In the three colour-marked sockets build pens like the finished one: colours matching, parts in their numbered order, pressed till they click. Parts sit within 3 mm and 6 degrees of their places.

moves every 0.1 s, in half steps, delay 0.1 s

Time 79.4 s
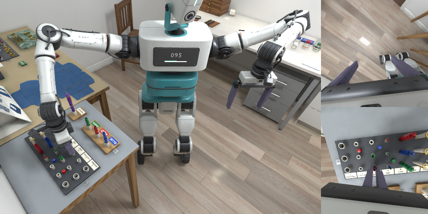C546 R405700369500600499446501584011e393594433 L598652400500600500400500495128e648580456

R503468503
R511444510
R520428522
R537424538
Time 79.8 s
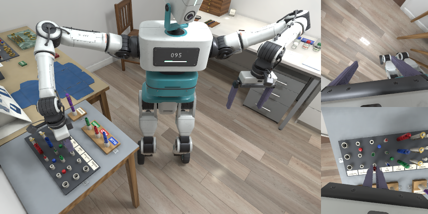C546 R407691371500600499446501584011e392591439 L598652400500600500400500495128e648580456

R549432553
R558444564
R563456568e500478548
R563472566e503478536
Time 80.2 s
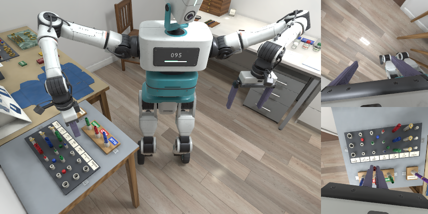C546 R418677382500600498446501584011e391587451 L598652400500600500400500495128e648580456

R557488560e503484528
R542504543
R525516526
R511524512
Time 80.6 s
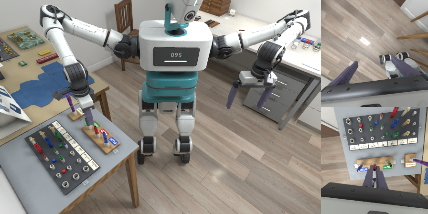C546 R428675394500600499446501584011e391584455 L598652400500600500400500495128e648580456

R503524503
R500516500
R500510500
hold
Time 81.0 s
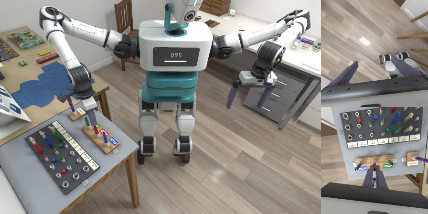C546 R429680395500600500446501584011e390586454 L598652400500600500400500495128e648580456

hold
hold
R500502500
R500506500
R500508500
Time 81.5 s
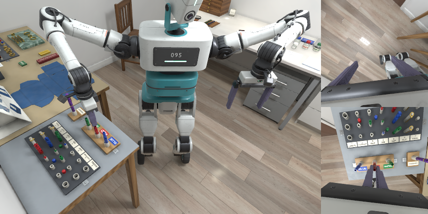C546 R429680395500600499446501584011e390586454 L598652400500600500400500495128e648580456

R500510500
R500512500
R500512500
R500512500
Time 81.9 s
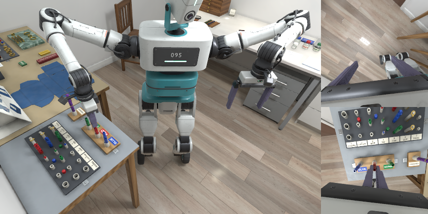C546 R429683395500600500446501584011e390587453 L598652400500600500400500495128e648580456

R500510500
R500510500
R500516500
R501520502
